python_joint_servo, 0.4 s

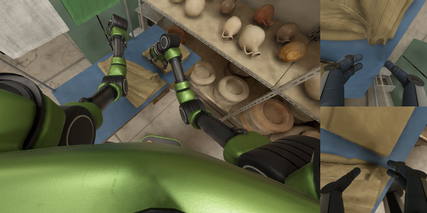R joints -28 32 84 27 -85 127, 616 106 908, 15 -3 -99, -12 -99 1, 60, tips 0 -39 145, 12 38 146, -12 38 146. L joints 10 39 68 -37 -75 -117, 748 410 902, 21 8 -97, 32 94 14, 50, tips 0 34 145, 12 -33 147, -12 -32 146. Torso joints 570. Base. Camera 90 11 1549, 35 6 -94, 16 -99 0
right.servo_j([-0.491, 0.558, 1.468, 0.468, -1.486, 2.218])
right.gripper.move(0.060)
right.move_thumb(0.000, -0.039, 0.145)
right.move_index(0.012, 0.038, 0.146)
right.move_middle(-0.012, 0.038, 0.146)
left.servo_j([0.174, 0.684, 1.192, -0.652, -1.306, -2.039])
left.gripper.move(0.050)
left.move_thumb(0.000, 0.034, 0.145)
left.move_index(0.012, -0.033, 0.147)
left.move_middle(-0.012, -0.032, 0.146)
torso.move(0.570)
base.move(0.000, 0.000, 0.000)

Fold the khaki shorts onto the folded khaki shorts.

right.servo_j([-0.546, 0.550, 1.487, 0.467, -1.613, 1.974])
right.move_index(0.012, 0.038, 0.147)
left.servo_j([0.176, 0.676, 1.197, -0.742, -1.456, -1.724])
left.move_thumb(0.000, 0.035, 0.145)
left.move_index(0.012, -0.034, 0.147)
left.move_middle(-0.012, -0.033, 0.146)
